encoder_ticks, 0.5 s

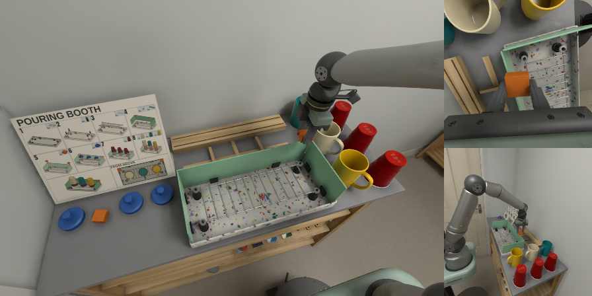R joints 19 20 27 103 -10 60 -68, 520 26 186, 0 1 -100, -99 17 0, 37. Torso joints 520. Base. Camera 162 392 682, 60 -16 -78, -28 -96 -1
2268,2271,2360,3218,1935,2731,1269,37,520,0,0,2048

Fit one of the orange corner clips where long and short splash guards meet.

2316,2309,2355,3232,1907,2681,1128,34,520,0,0,2048
